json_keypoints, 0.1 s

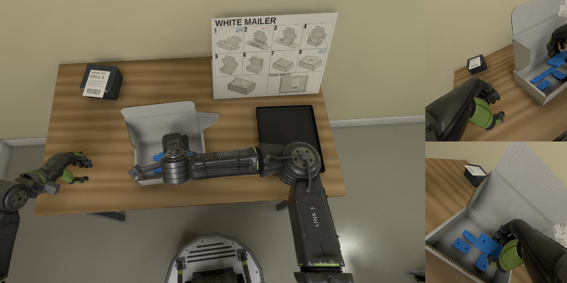R 486 76 125, 0 1 -100, 100 7 0, 29, tips 16 23 124, 21 67 126, 4 67 125, -13 67 122, -28 63 109. L 460 345 139, -5 -33 -94, -99 17 0, 26, tips 15 -26 124, 21 -67 125, 4 -67 126, -12 -67 121, -27 -70 109. Base. Camera 208 -12 938, 35 -5 -93, -13 -99 0
{"right": {"points": [487.0, 75.8, 244.7, 462.0, 74.8, 124.8, 510.9, 78.1, 124.6], "thumb": [15.7, 23.0, 124.3], "index": [21.4, 66.7, 125.6], "middle": [4.5, 67.5, 124.9], "ring": [-12.6, 67.3, 121.7], "little": [-27.9, 63.0, 109.3]}, "left": {"points": [466.8, 385.2, 251.5, 437.7, 349.2, 138.4, 483.0, 341.4, 138.6], "thumb": [15.4, -26.2, 124.1], "index": [20.6, -67.3, 125.5], "middle": [3.8, -67.1, 125.7], "ring": [-12.5, -67.5, 121.3], "little": [-27.2, -69.7, 108.9]}, "base": [0.0, 0.0, 0.000]}

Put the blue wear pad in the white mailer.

{"right": {"points": [487.1, 93.3, 245.8, 470.2, 93.6, 125.8, 504.6, 93.7, 125.9], "thumb": [15.7, 41.2, 119.9], "index": [20.8, 56.4, 122.7], "middle": [3.8, 63.4, 123.6], "ring": [-12.0, 64.5, 121.4]}, "left": {"points": [466.4, 386.1, 253.0, 437.3, 350.1, 139.9, 482.8, 342.2, 140.2], "thumb": [15.2, -26.3, 124.2], "index": [20.9, -67.6, 125.4], "middle": [3.8, -67.5, 125.2], "ring": [-12.6, -67.3, 121.4], "little": [-27.8, -70.4, 108.9]}}
